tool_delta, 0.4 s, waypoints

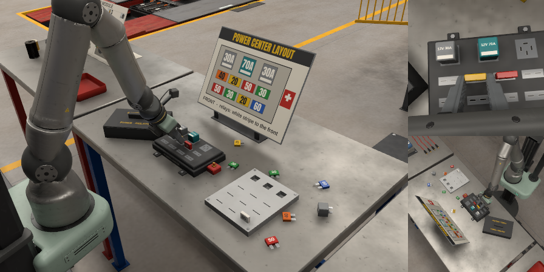R -126 706 1093, 39 86 33, 65 0 -76, 28. Base. Camera 767, -3 54 84, 100 5 0

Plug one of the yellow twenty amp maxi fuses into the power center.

R492500514500499499473 B500501500
